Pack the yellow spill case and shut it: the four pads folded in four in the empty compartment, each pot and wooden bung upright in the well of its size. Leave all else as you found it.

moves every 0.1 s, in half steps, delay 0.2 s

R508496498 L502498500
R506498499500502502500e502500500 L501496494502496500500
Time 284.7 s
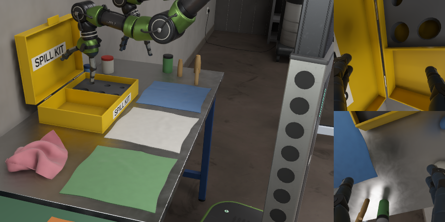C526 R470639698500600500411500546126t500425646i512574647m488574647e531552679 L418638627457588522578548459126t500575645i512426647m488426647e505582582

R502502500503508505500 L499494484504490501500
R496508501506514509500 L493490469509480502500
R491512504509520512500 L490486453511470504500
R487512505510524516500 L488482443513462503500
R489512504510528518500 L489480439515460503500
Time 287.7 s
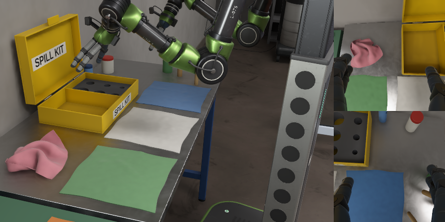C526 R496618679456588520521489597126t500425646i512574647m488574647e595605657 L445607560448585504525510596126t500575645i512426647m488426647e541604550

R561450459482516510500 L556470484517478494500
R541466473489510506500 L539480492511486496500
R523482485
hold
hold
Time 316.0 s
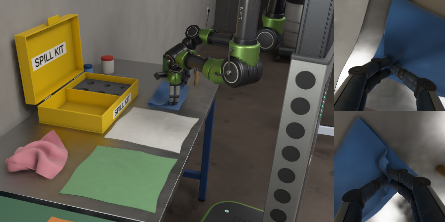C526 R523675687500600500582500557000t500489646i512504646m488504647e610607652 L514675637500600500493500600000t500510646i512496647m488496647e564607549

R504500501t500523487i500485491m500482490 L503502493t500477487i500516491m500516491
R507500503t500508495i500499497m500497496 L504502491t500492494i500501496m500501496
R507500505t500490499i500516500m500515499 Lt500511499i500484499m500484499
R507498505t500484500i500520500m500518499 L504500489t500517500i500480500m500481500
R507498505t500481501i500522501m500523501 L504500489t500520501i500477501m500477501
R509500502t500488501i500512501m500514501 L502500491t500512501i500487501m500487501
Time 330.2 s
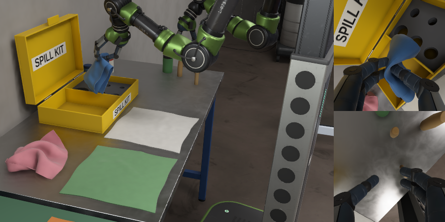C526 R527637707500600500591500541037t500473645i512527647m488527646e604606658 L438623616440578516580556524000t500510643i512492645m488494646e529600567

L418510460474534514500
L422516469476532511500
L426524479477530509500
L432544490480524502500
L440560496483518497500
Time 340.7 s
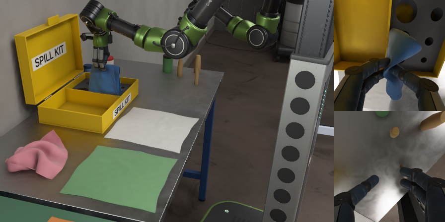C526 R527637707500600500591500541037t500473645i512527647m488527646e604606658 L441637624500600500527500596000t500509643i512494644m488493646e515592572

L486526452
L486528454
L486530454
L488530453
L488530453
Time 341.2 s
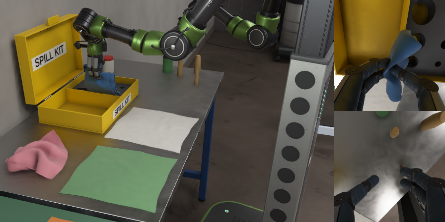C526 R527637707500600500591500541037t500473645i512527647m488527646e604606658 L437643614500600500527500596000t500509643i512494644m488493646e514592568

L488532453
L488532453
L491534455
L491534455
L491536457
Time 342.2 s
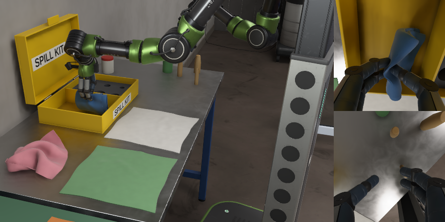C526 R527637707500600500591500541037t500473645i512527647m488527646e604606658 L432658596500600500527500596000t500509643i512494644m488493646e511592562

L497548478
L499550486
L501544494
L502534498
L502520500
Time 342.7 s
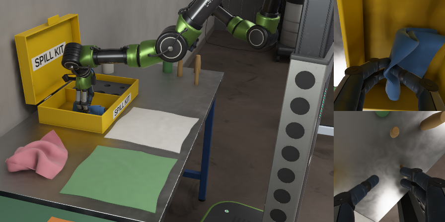C526 R527637707500600500591500541037t500473645i512527647m488527646e604606658 L430668591500600500527500596000t500509643i512494644m488493646e508590561

R502500500
hold
L504500501
hold
hold
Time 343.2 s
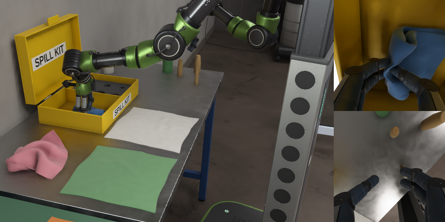C526 R527637707500600500591500541037t500473645i512527647m488527646e604606658 L431671591500600500527500596000t500509643i512494644m488493646e507589561

L502500500
Lt500484492i500510495m500516492
L501500496t500495497i500500499m500504496
Lt500508502i500489502m500491500
L501500494t500513503i500485502m500486500
L501498494t500515503i500485502m500486500
L499498494t500513502i500491501
Lt500509501i500497500m500496500
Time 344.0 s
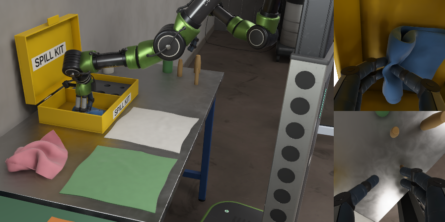C526 R527637707500600500591500541037t500473645i512527647m488527646e604606658 L430671591500600500527500596016t500517645i512484646m488484646e507589561

L501498496t500501500i500499500
L501492496
L501482496t500493498i500504499m500502499
L501466496t500489496i500507498m500506498
L502450498t500488496i500509498m500508498
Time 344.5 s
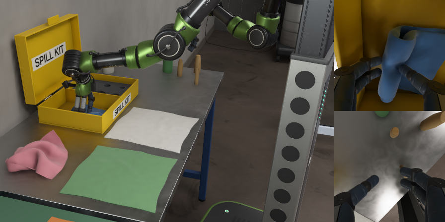C526 R527637707500600500591500541037t500473645i512527647m488527646e604606658 L430671590500600500527500596028t500525645i512479646m488479646e508590561

L504438501t500492498
L505432503t500498500i500503500m500503500
L507430505t500501502i500500501m500500501
L514432507t500509503i500491502m500492502
L518438508t500509503
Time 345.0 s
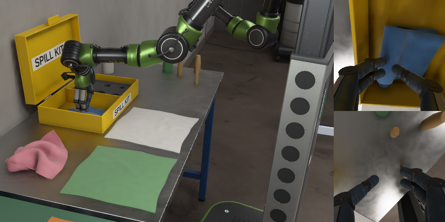C526 R527637707500600500591500541037t500473645i512527647m488527646e604606658 L431658590500600500527500596010t500514643i512487645m488486644e511592560

L518450508t500507502i500493501
L515466505m500497501
L509482504
L504490501
hold
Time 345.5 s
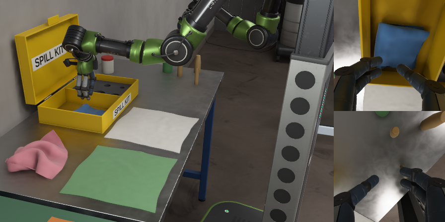C526 R527637707500600500591500541037t500473645i512527647m488527646e604606658 L433649592500600500527500596026t500522645i512479646m488479646e514594560

hold
hold
B500501501
B500508506
B499521517
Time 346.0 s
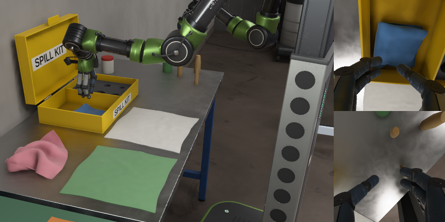C526 R527637707500600500591500541037t500473645i512527647m488527646e604606658 L433649592500600500527500596026t500522645i512479646m488479647e514594560

B498536528
B498547537
B497553541
B497553542
B497548538
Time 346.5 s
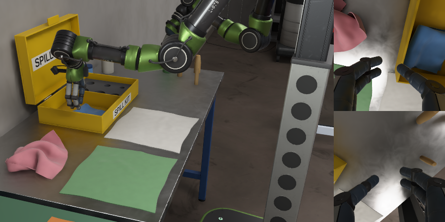C526 R507637680500600500586500551037t500473645i512527647m488527646e589606639 L426649555500600500516500599026t500522646i512479646m488479647e510593532

B498538531
B498525521
hold
hold
hold
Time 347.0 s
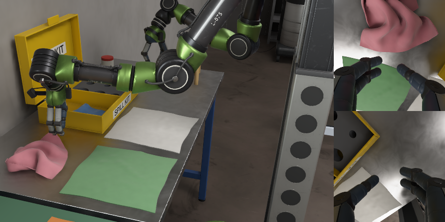C526 R492637653500600500581500559037t500473645i512527647m488527646e578606621 L424649520500600501506499600026t500522646i512479646m488479647e510594507

hold
hold
hold
hold
hold
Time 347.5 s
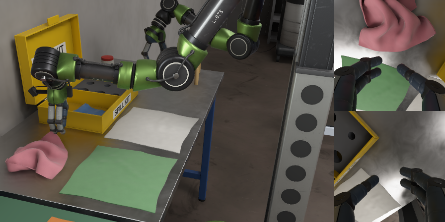C526 R492637654500600500581500559037t500473645i512527647m488527646e578606622 L424649522500600500506500600026t500522646i512479646m488479647e510594508

hold
hold
R511502492 L520498508500498500500t500505500i500495500m500495500
R518506478500502500500 L539498512500494500500
R531512461 L568500523500490500500
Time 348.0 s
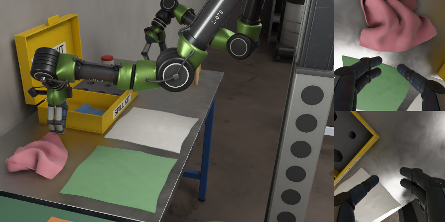C526 R493638654500600500581500559037t500473645i512527647m488527646e578606621 L425649522500600500506500600027t500523646i512478646m488478647e510594508

R542518448500504500500 L590502530500486500500
R547522441500504500500 L603504536500484500500
R549526439500506500500 L610504538500484500500
R547528439500506500500 L610506538500482500500
R547528439500506500500 L610508538500482500500
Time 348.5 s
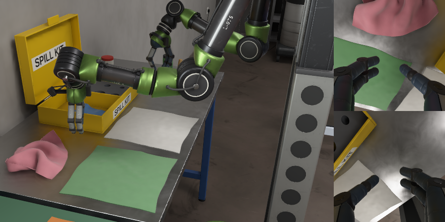C526 R500641644500600500582500557037t500473645i512527647m488527646e589607615 L442649528500600500497500600036t500527646i512474646m488474647e529602510

R544530438 L608510539500482500500
R546530437500506500500 L610512538502484500500
R546532437 L610512536502484500500
R546532437498504502500 L610512536502484500500
R544534436 L610514536500484498500
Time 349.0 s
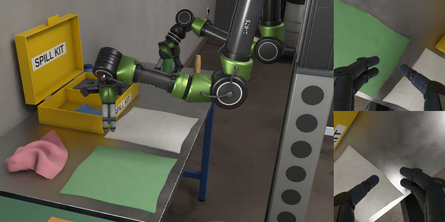C526 R510648630500600500585500553037t500473645i512527647m488527646e604605609 L467652537500600500483500599036t500527646i512474646m488474647e553607510

R543534432498502500500 L608516539500486498500
R541532430 L608518539500488500500
R541532430 L606522537502488500500
R539534431 L606526537502488500500
R539536431 L605530535500488500500
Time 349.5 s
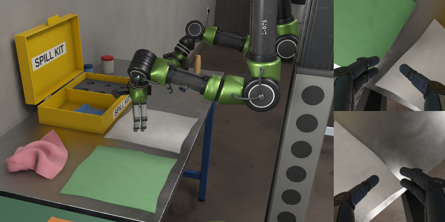C526 R518655617500600500585500552037t500473645i512527647m488527646e617601610 L487655544500600500474500597036t500527646i512474646m488474647e574605505

R539542433 L603538532500488500500
R540548439 L597546527500486500500
R537552451 L581550516502488500500
R532554467 L562552505502490500500
R522550479 L541550500
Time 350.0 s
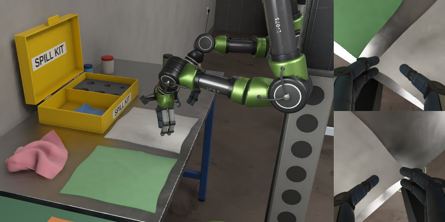C526 R526665603500600500585500552037t500473645i512527647m488527646e626598618 L508664550500600500465500594036t500527646i512474646m488474647e588600493

R518546488 L526546499
R513542495 L514542499
R512538498 L510540498
R508532498 L507534496
R506526499 L505528497
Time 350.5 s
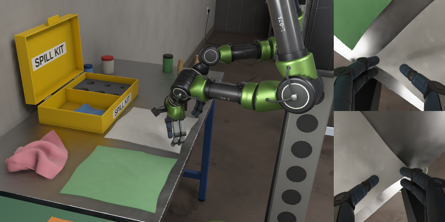C526 R530674601500600500585500552037t500473645i512527647m488527646e627597621 L513674550500600500463500593036t500527646i512474646m488474647e590598489

hold
R502508500 L502508500
Ri500499500
hold
Rm500500501
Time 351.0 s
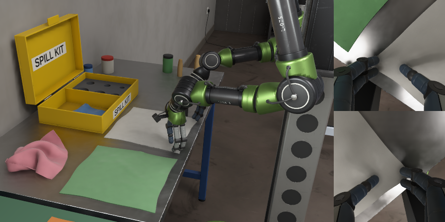C526 R530676601499600500585501552036t500473645i512526646m488526646e627597621 L514676550500600500463500593036t500527645i512474646m488474646e590598489

hold
R500506500t500505500i500496500m500496500 L500502502t500495500i500504500m500505500
R498506498m500495500 L499502504
R495506497i500496500 L497502507t500495500i500504500
R495506497t500505500i500496500m500496500 L497502507t500495500i500504500m500504500
R495506497t500505500i500496500m500496500 L497502507t500495500i500504500m500504500
R495504497m500496500 L497502507t500495500i500504500m500504500
R495504497t500504500i500496500m500496500 L497502507t500495500i500504500m500504500
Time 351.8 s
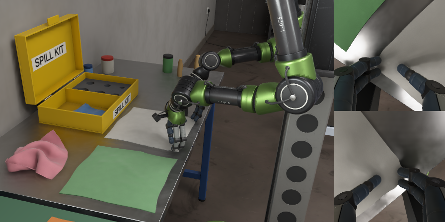C526 R529676600499600499585501552025t500479645i512521646m488521646e626598622 L513676551500600501463500593024t500521646i512479646m488480646e589599489

R495504497t500504501i500497501m500496501 L497502507t500495500i500504500m500504500
R493504497t500504501i500497501m500496501 L497502507t500495500i500504500m500504500
R493504497t500504500i500496500m500496500 L497502507t500495500i500504501m500504501
R495506497t500505500i500495500m500495500 L497502507t500495500i500504501m500504501
R495506495t500505500i500495500m500495500 L497502507t500495500i500505500m500505500
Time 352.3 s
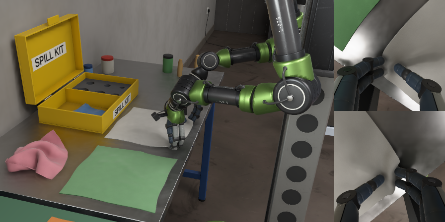C526 R528676600499600499585501552015t500484646i512517647m488515647e625598622 L513676552500600501463499593014t500515646i512484646m488485646e588599489

R495504497t500505500i500496500m500495500 L497502507t500494500i500506500m500506500
Rt500505500i500496500m500495500 Lt500494500i500506500m500506500
Rt500505500i500496500m500495500 Lt500494500i500505500m500505500
Rt500505500i500496500m500495500 Lt500494500i500506500m500506500
R502506502502500500500t500500499i500495500m500495500 Lt500493499i500506499m500506499
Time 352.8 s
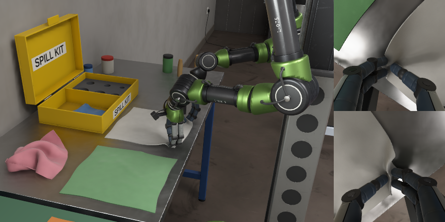C526 R526676599499600499585501552003t500490646i512511646m488509646e624599622 L512676554500600501463499593001t500509646i512491647m488492647e587600489

R502506502m500494500 Lt500498499i500506500m500506500
Rt500500499i500494499m500493499 Lt500496498i500502499m500502499
Ri500494500 Lt500487494i500508496m500509496
Rt500501500i500494500m500498500 Lt500478488i500515492m500515492
Ri500494499m500499499 Lt500473483i500519489m500520489
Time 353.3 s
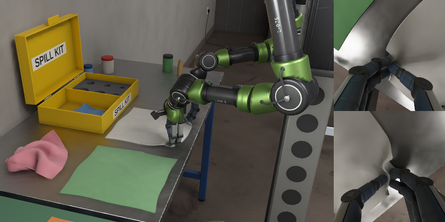C526 R527676599499600500585501553001t500487646i512508647m488504647e624599622 L512676554500600501463499593000t500507646i512496647m488496647e587600489

Rt500508497i500495497m500494497
Rt500517492i500488494m500486494 Lt500478486m500518490
Rt500526487i500482490m500480490 Li500517491
Rt500527485i500480489m500478488
L498500500
L498502500
hold
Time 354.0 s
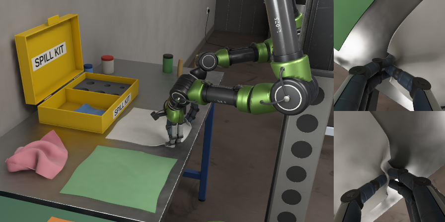C526 R526676599499600500585501553000t500488645i512505646m488504647e624599622 L512676554500600500463500593000t500501643i512498645m488499646e587600489

L498502500
hold
Rm500479489
hold
Lt500480487m500516490
Lt500491493i500506495m500506495
L502502498t500514501i500487501m500487500
Lt500529502i500475501m500472501
L501500496t500529503i500475502m500474502
L501500496t500525501i500475501m500477501
L503502495t500517500i500480500m500484500
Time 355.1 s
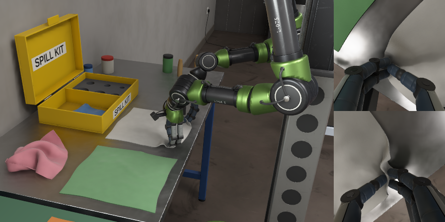C526 R526676599499600500585501553000t500488645i512505646m488504647e624599622 L512676553500600500463500593024t500522645i512481646m488480646e587600489

Lt500513499i500490500m500487500
L501500496t500508500i500499501m500497501
L501500496i500504500m500502500
L501500496t500501500
Lt500495501i500504500m500503500
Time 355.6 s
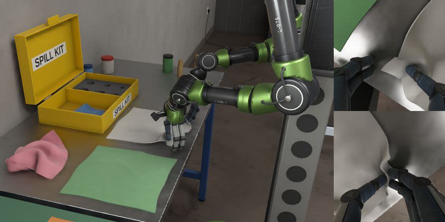C526 R526676599499600500585501553000t500488645i512505646m488504647e624599622 L512676553500600501463500593057t500539645i512465647m488465646e588599489

L501500496t500493500i500502500
Lt500492500
L503500495t500494500
Lt500495500
L504500497t500497501
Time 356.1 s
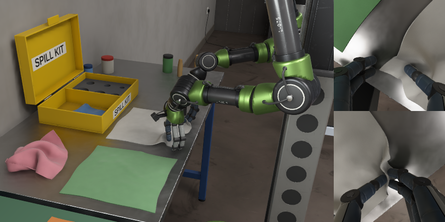C526 R526676599499600500585501553000t500488645i512505646m488504647e624599622 L512676552500600500463500593047t500533645i512469646m488469646e588599489

L502500498
hold
Lt500501500
L500502500
hold
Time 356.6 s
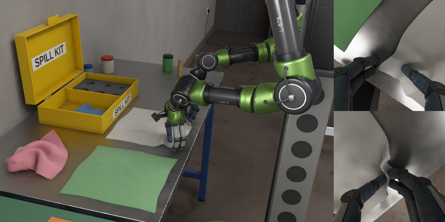C526 R526676599499600500585501553000t500488645i512505646m488504647e624599622 L513676551500600501463500593044t500530646i512469646m488469647e589599489

Lt500501500
Lt500502500
hold
Lt500502500
Lt500502500
hold
Lt500502500
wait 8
Lt500500501
L500500500
L500490500
L500480500
L497474513
L493476526t500499499
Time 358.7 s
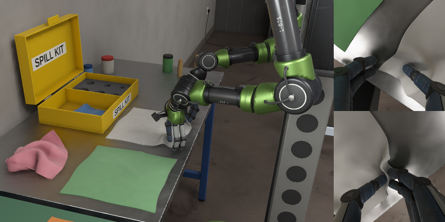C526 R526676599499600500585501553000t500488645i512505646m488504647e624599622 L513675551500600500463500593047t500533646i512469646m488469647e589599489

L491490537
L492504538
L494520528
L495528517
L499524506
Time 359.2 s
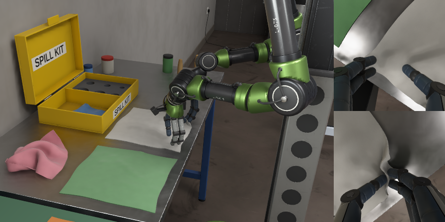C526 R526676599499600500585501553000t500488645i512505646m488504647e624599622 L511674557500600500463500593046t500532645i512469646m488469647e584600489

L500514502
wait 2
Lt500501500
Lt500496500i500504500m500505500
hold
Li500504500
Lt500496500i500504500m500504500
